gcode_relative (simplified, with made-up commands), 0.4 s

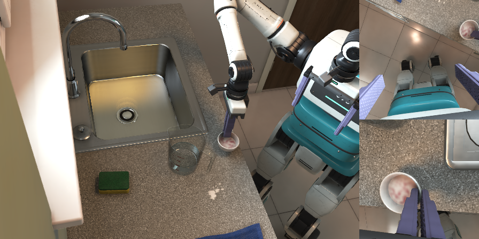R 336 -247 965, 13 13 -98, -66 -73 -18, 6. L 305 -16 1247, 0 0 -100, 0 -100 0, 128. Camera 1164 131 2101, -51 -36 -78, -68 73 11

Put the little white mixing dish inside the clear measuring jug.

T1 G91 G1 X8.6 Y-3.5 Z86.7 A-1.1 B1.5 C0.1 S0.0
